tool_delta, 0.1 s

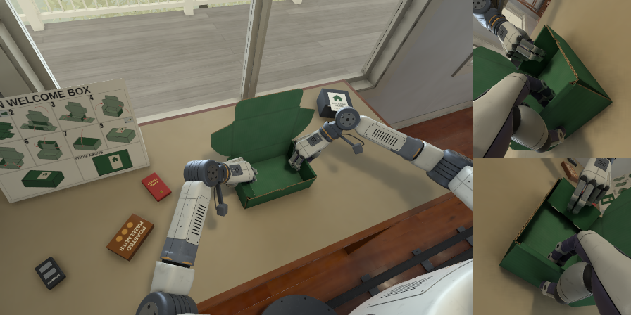R 289 730 517, -6 100 -3, -93 -7 -37, 15, tips 14 29 125, 23 58 124, 6 60 124, -10 43 56, -22 41 52. L 75 725 436, 7 95 32, -93 17 -32, 33, tips 15 -24 124, 24 -72 125, 6 -72 124, -10 -41 63, -21 -40 57. Base. Camera 775, 7 80 59, 100 -9 0

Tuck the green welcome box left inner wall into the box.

R501498507499502501485t501509497i500500500m500500500r500499500l500500499 L500504504497494502494t500496500i500504500m500502500r500500500l500500501 B500500500
